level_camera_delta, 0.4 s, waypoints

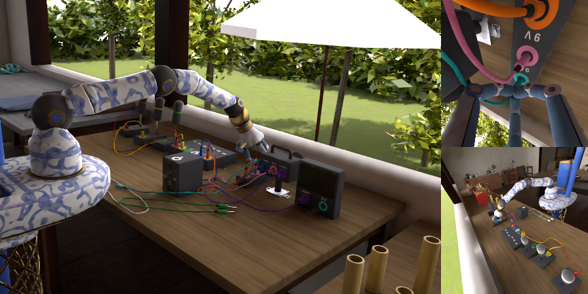R 194 551 1540, 53 85 -2, -34 23 91, 1, tips 0 -9 134, 5 3 131, -8 6 135. Base. Camera 1376, 1 31 95, 100 -5 0

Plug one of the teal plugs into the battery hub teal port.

R501496500500500500499t500505496i497498498m508494494 B500500500
